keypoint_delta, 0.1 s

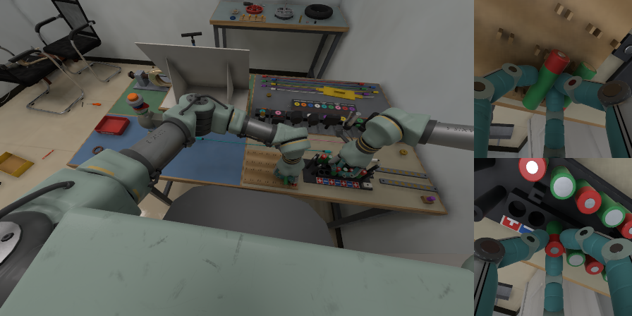R 389 544 277, 0 100 0, 99 0 -14, 13, tips 0 -13 146, 13 9 146, -13 9 146. L 208 592 265, 20 98 -3, 60 -10 79, 11, tips 0 10 146, 21 -12 147, -7 -1 146. Base. Camera 615, 0 86 51, 100 0 0

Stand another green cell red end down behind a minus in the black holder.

R500501500496499501505499499t500498500i502501500m498501500 L499492500496500491510498508t500489494i481511491m515505491 B500500500
